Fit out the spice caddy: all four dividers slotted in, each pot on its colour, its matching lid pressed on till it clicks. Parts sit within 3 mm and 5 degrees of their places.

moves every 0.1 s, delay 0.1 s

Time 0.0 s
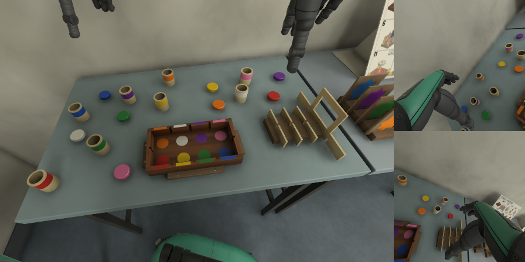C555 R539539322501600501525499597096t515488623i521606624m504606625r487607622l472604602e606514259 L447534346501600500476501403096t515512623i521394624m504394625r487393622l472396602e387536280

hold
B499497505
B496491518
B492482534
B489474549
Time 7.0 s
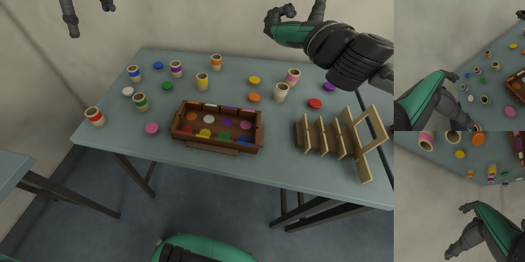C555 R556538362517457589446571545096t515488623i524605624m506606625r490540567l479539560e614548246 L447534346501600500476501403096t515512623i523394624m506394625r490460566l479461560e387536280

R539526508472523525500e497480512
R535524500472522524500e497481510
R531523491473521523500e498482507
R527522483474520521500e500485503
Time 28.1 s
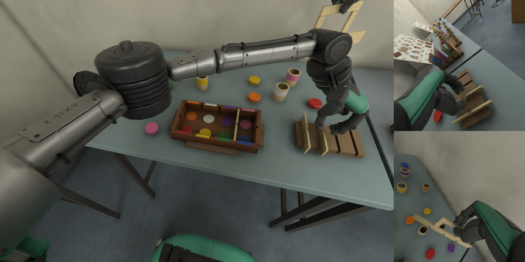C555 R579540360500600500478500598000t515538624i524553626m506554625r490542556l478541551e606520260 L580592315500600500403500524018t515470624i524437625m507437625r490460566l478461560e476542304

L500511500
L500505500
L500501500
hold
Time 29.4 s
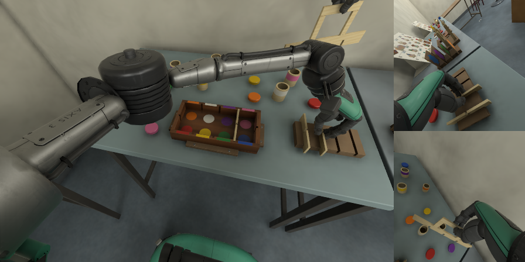C555 R579540360500600500478500598001t515538624i524553626m506554625r490542556l478541551e606520260 L580596315500600500403500524003t515464624i524446626m507446626r490460566l478461560e476544303

Lt501495499i499502499m499504498l501500499
Lt501491497i498504498m499506498r500500497l501500497
Lt501488496i498505497m499507497
L500494500r500500497
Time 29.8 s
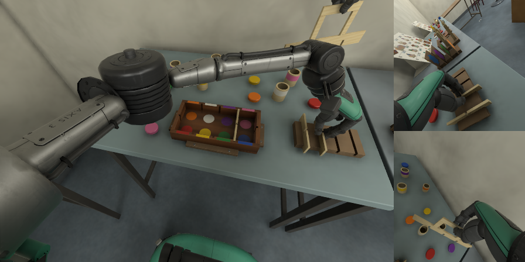C555 R579540360500600500478500598001t515538624i524553626m506554625r490542556l478541551e606520260 L580596315500600500403500524001t515463624i524447626m506447626r490460564l479461558e476544303

L499487500t502489496i499506498m500508497r500500497l500500498
L494478501l501500498
L486471502r500500497l501499498e485485509
L473473504499501500500m499506497r500500497l500499498e472486512
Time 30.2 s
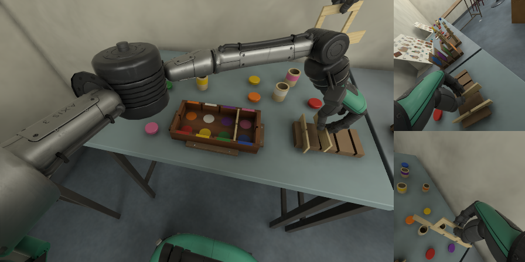C555 R579540360499600500478500598001t515538624i524553626m506554625r490542556l478541551e606520260 L578590315500600500403500524000t515462624i524447626m507448626r490460561l479461555e475542304

L461479506
L455485508498501500500r500499498l500500498
L453490508
Rt501511496 L452495508499501500500t500488496r500499498l500499498
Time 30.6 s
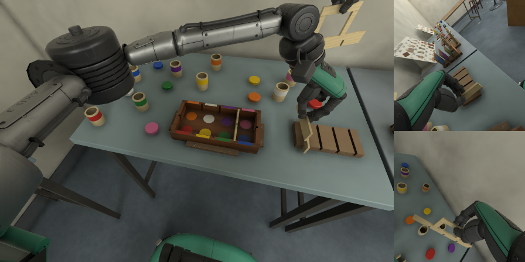C555 R579540360499600500478500598001t515538624i524553626m506554625r490542556l478541551e606520260 L561581318501600499403501525000t515463624i524447626m507448626r490460558l479460553e459538309

L452497508499502500500e455501501
L452499508498502500500e457500498
L451501508r499498499l500499499
L451503508498501500500
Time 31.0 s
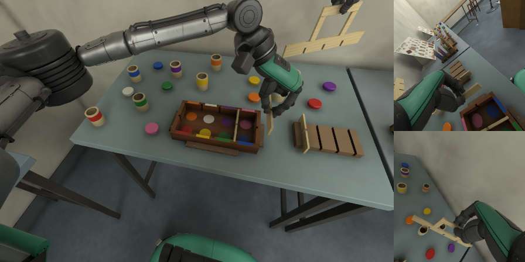C555 R579540360499600500478500598001t515538624i524552626m506554625r490542556l478541551e606520260 L541580322501600498404502527000t515462624i524447626m507448626r490459557l478459551e440539310

L452504508498501500500
L452506508
L455508508499502501500e466501488
L464511506
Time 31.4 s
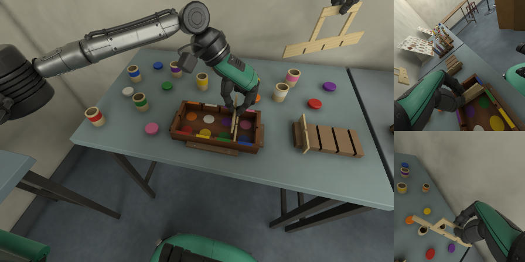C555 R579540360499600500478500598001t515538624i524552626m506554625r490542556l478541551e606520260 L520582326502600496404503528000t515462624i524447626m507448626r490458556l478458551e422542306

L475512504499501500500
L488509502
L497505500
L500502500
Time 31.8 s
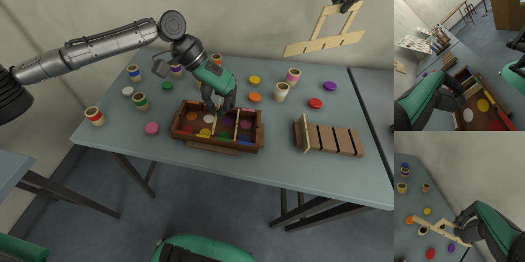C555 R579539360500600500478500598001t515538624i524552626m506554625r490542556l478541551e606520260 L511586327502600495404503529000t515462624i524447626m507448626r490458556l478458551e413542302

hold
hold
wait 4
L501501499501500499500
L501502499502500497500
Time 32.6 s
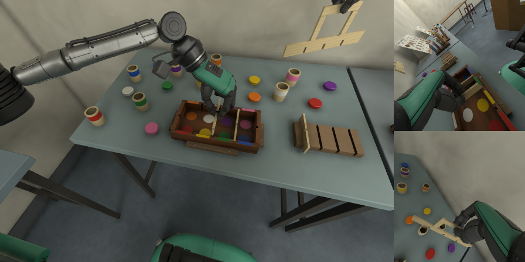C555 R579540360500600500478500598001t515538624i524552626m506554625r490542556l478541551e606520260 L511587327501600495404503529000t515462624i524447626m507448626r490458556l478458551e413543302

L501504499
L500505499
L500504500
L501502502
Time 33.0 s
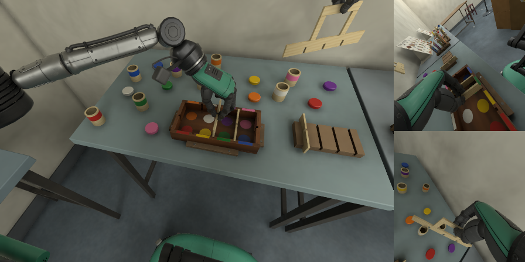C555 R579540360500600500478500598001t515538624i524552626m506554625r490542556l478541551e606520260 L511589327504600497404505529000t515462624i524447626m507448626r490458556l478458551e413544301

L501503501
L500505500
hold
hold
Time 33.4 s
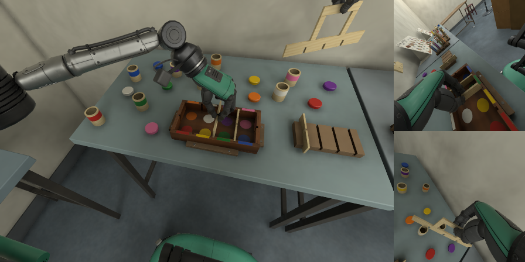C555 R579540360500600500478500598001t515538624i524552626m506554625r490542556l478541551e606520260 L511590327504600497404505529000t515462624i524447626m507448626r490458556l478458551e413544301

hold
L500502499502500499500
L500505499505501499500
L500511499
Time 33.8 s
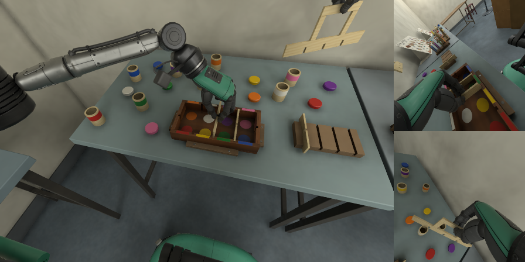C555 R579540360500600500478500598001t515538624i524552626m506554625r490542556l478541551e606520260 L511591327505600498404505529000t515462624i524447626m507448626r490458556l478458551e412545301

L500515500
L500512501
L500507500
L500503500
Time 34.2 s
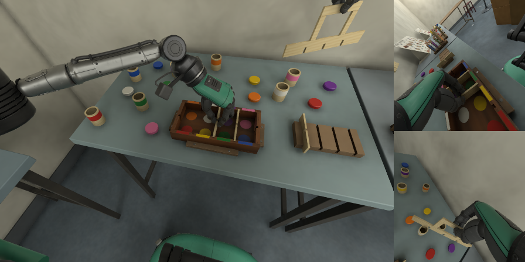C555 R579540360500600500478500598001t515538624i524552626m506554625r490542556l478541551e606520260 L511596327505600501405504530000t515462624i524447626m507448626r490458556l478458551e412547300

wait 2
Lt500491497i499504498m499504498
Lt500497499i500501499m500501499
Lt500501500i500499500m500499500
Lt500501500i500499500m500499500
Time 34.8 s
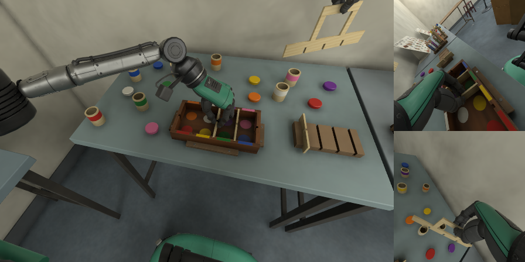C555 R579540360500600500478500598001t515538624i524552626m506554625r490542556l478541551e606520260 L511597327505600501405504530001t515463624i524446625m507448626r490458556l478458551e412547300

L500501500t500502500i500498500m500498500
Lt500502500i500497500m500498500
Lt500506500i500493500m500493500r500501502l500501501
Lt500506500i500493500m500491500r500503503
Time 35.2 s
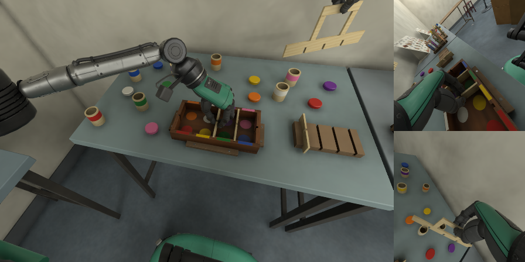C555 R579540360500600500478500598001t515538624i524552626m506554625r490542556l478541551e606520260 L511597327505600501405504530005t515465624i524444625m507446626r490458556l478458551e412547300

Lt500503500r500502506l501502505
Lr500501504l501501503
L500498500r500500503l501501506
L500488500r500500502
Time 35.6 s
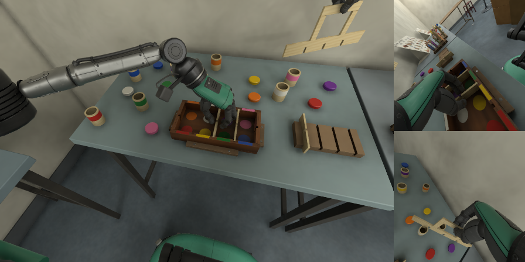C555 R579540360500600500478500598001t515538624i524552626m506554625r490542556l478541551e606520260 L511597327505600501405504530018t515470624i524437625m507437626r490460561l478460555e412547300

L503479499r500500502l500501504e500489502
L517479496502499500500r500500502
Rt503511497m500495498 L534484494503498500500r500500502
L545490492503498500500r500500502
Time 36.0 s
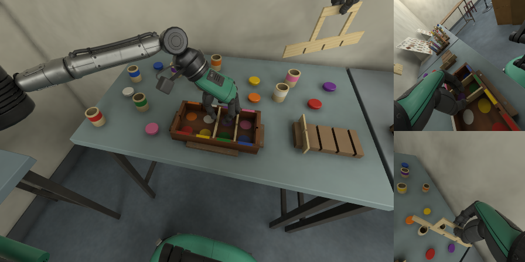C555 R579540360500600500478500598001t515538624i524552626m506554625r490542556l478541551e606520260 L515591327505600502405504530018t515470624i524437625m507437626r490460564l478461559e414544302

L550493492504498500500
L551495491504498500500e539494513
L550496490504498500500e541493511
L550498490505498499500e543495508
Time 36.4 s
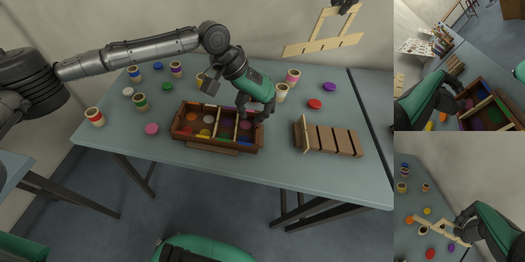C555 R579540360500600500478500598001t515537624i524552626m506554625r490542556l478541551e606520260 L535587324504600507404502527018t515470624i524437625m507437626r490460565l478461559e430543308

L550499490505498499500e544496505
L551500491504498499500e546497502
L549503492504498500500e546498498
L538507493504499500500e536500496
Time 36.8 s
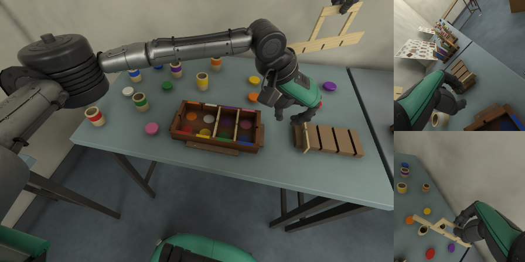C555 R579540360500600500478500598001t515537624i524552626m506554625r490542556l478541551e606520260 L557587319504599513403501524018t515470624i524437625m507437626r490460565l478461559e449541310

L525509495503499499500e524502496
L512509498
L503505500
L500502501
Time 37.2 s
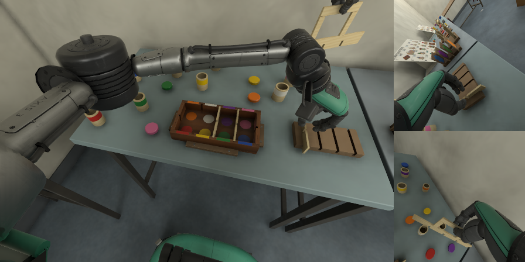C555 R579540360500600500478500598001t515537624i524552626m506554625r490542556l478541551e606520260 L569590317504599517403500523018t515470624i524437625m507437626r490460565l478461559e461541309

hold
hold
L500502499
L500505499
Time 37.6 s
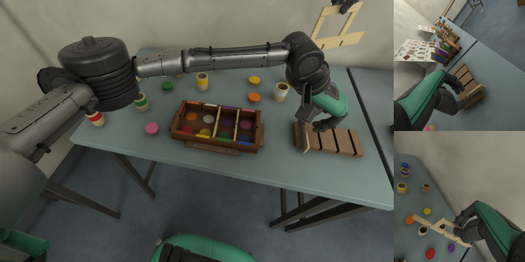C555 R579540360500600500478500598001t515537624i524552626m506554625r490542556l478541551e606520260 L570591318504598517403500523018t515470624i524437625m507437626r490460565l478461559e461542308

L500511499
L499514500
L499511499
L500506500
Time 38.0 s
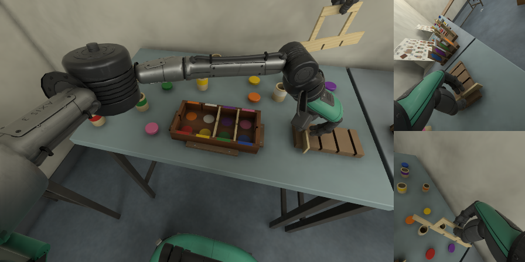C555 R579540360500600500478500598001t515537624i524552626m506554625r490542556l478541551e606520260 L569596317504598517403500523018t515470624i524437625m507437626r490460565l478461559e461544308

hold
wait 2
Lt500495500i500505500m499506499
hold
Rt502511496i499493497 Lt500495500i499505500m500506500
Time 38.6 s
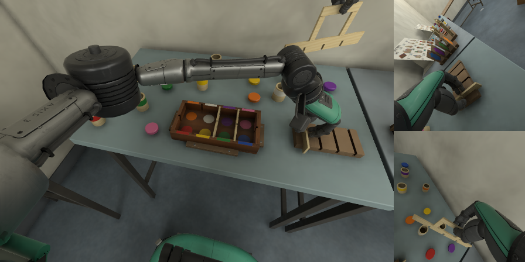C555 R579540360500600500478500598001t515537624i524552626m506554625r490542556l478541551e606520260 L570597317504598517403500523016t515469624i524438625m507438626r490460565l478461559e461545308

Lt500496500i499506500m500505500
Lt500496500i500505500m500505500
Lt500496500i500506500m500505500
Lt500499500i500502500m500501500
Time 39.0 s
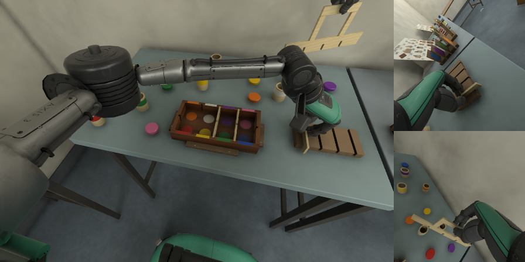C555 R579540360500600500478500598000t515537624i525552626m506554626r490542556l478541551e606520260 L570597317504598517403500523003t515463624i524445626m506445626r490460565l478461559e461545308

Lt500495498i499503498m500502498
Lt501491496i499505497m500504497r500499498l501499498
Lt501488495i498506497m499505497r500500497
L500496499t501489496r500500497l501499497
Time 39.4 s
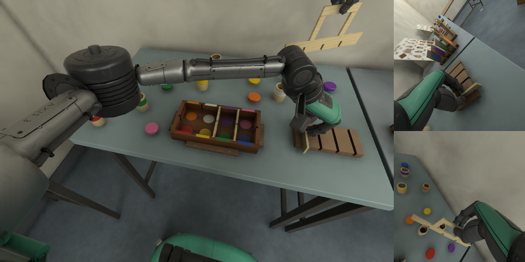C555 R579540360500600500478500598000t515537624i525552626m506554626r490542556l478541551e606520260 L570597317504598517403500523001t515462624i524446625m506446625r490460565l478461559e461545308

L500490499t501490497r500500497
L496483500i499506498m500505498r500500497l500500498
L490477502r500500497l500500498
L478478505
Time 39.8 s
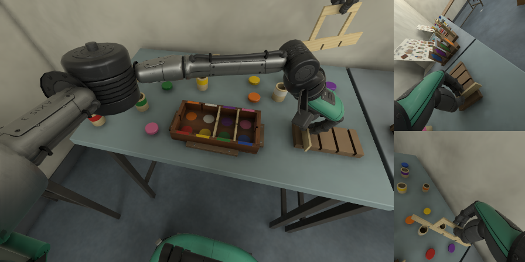C555 R579540360499600500478500598000t515537624i525552626m506554626r490542556l478541551e606520260 L569593317504598517403500523000t515462624i523446625m506446625r490460561l479460556e460543308

L463484506499501500500r500499497l500499498e464492505
L453490508499502500500e455495503
L451493508499502500500e454498500
L451495508r500499498l500499498e454500497
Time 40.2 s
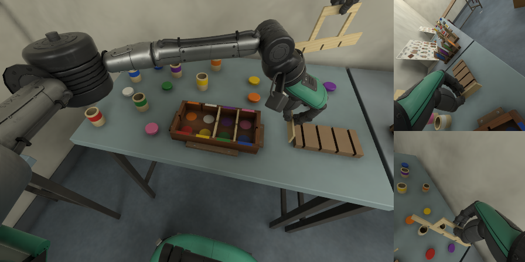C555 R579540360499600500478500598000t515537624i525552626m506554626r490542556l478541551e606520260 L555586320505598517403501524000t515462624i524446625m506446625r490459558l478459553e446540310

L451496509499502500500e455500493
L451496509498502500500e456500490
L450496508498502500500t502490497r500499499l500500499e459499488
L450499508
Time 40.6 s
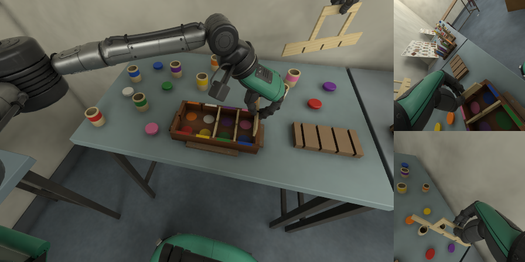C555 R579540360499600500478500598000t515537624i525552626m506554626r490542556l478541551e606520260 L534584324506599516404502526000t515462624i524446625m506446625r490458556l478458552e426540307

L451499509499502500500
L451500509
L451501509499502500500
L457504507
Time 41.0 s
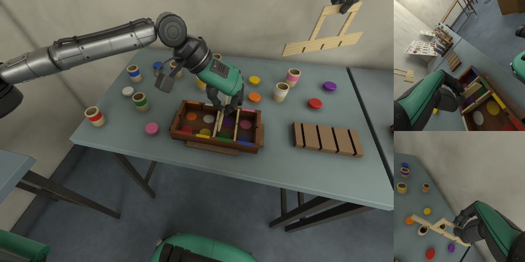C555 R579540360499600500478500598000t515537624i525552626m506554626r490542556l478541551e606520260 L512583328507599514404503528000t515462624i524446625m506446625r490458556l478458551e409540300

L468508505499501501500
L481508504499501501500e490498492
L492506502
L498503500
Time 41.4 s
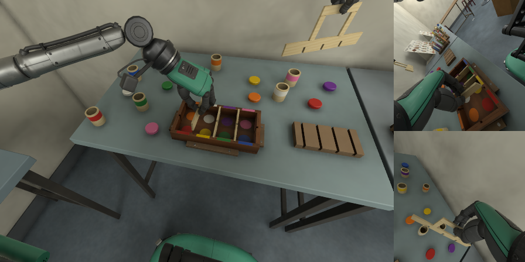C555 R579540360500600500478500598000t515537624i525552626m506554626r490542556l478541551e606520260 L498586330507599513405503530000t515462624i524446625m506446625r490458556l478458551e400540293

L500502499
hold
hold
hold
Ri498494498m500494497
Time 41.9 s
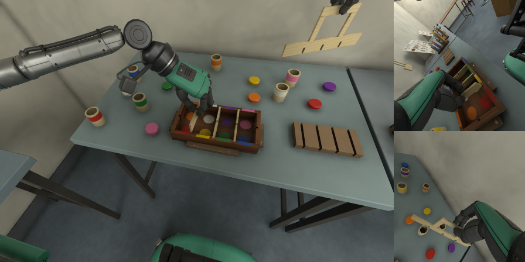C555 R579540360500600500478500598000t515537624i525552626m506554626r490542556l478541551e606520260 L497587330507599513405502530000t515462624i524446625m506446625r490458556l478458551e399540293

hold
hold
L501502500500497500500
L501504500499494500500
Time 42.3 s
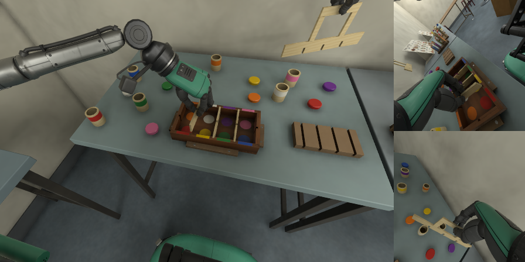C555 R579540360500600500478500598001t515538624i525553626m507554625r490542556l478541551e606520260 L497587330507599513405502530000t515462624i524446625m506446625r490458556l478458551e399540293

L500504500499495500500
L500502500
L500502500
L500503500
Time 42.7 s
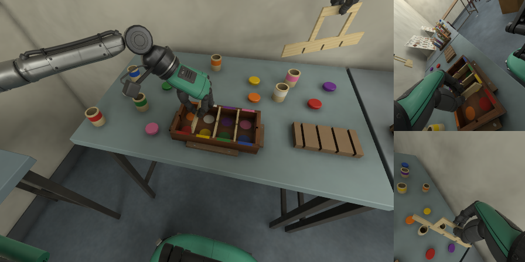C555 R579540360500600500478500598001t515538624i525553626m507554625r490542556l478541551e606520260 L497589331506599512403503524000t515462624i524446625m506446625r490458556l478458551e399541293

L500503501
L500502501
L500503501
L500505500
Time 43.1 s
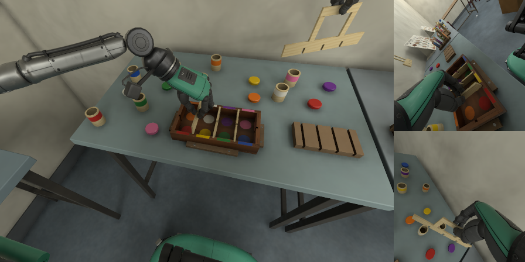C555 R579540360500600500478500598001t515538624i525553626m507554625r490542556l478541551e606520260 L497590331506599512403503524000t515462624i524446625m506446625r490458556l478458551e399541293

L500504500
hold
hold
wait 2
L501502499503501499500
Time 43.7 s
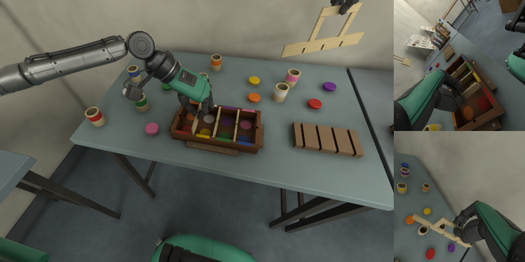C555 R579540360500600500478500598001t515538624i525553626m507554625r490542556l478541551e606520260 L497591331506599512403503524000t515462624i524446625m506446625r490458556l478458551e399542293

Rt503511497 L501505499505501499500
L500509499
L500512500
L500512500
